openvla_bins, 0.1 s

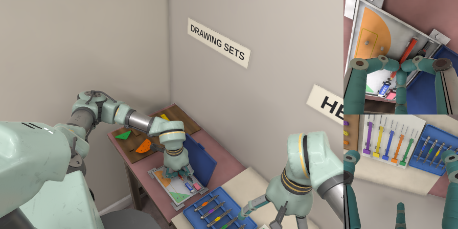R 251 248 630, 2 74 67, -41 -61 68, 142, tips 0 -82 147, 71 41 147, -71 41 147. L 26 220 986, 11 69 71, -3 -72 70, 5, tips 0 10 131, 10 -6 132, -9 -4 131. Base. Camera 1505, -2 -74 -67

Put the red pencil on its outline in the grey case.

128 128 128 128 128 128 255 128 128 128 128 128 128 128 128 128 128 128 128 128 128 128 0 128 128 128 128 128 128 128 128 128 128 128 128
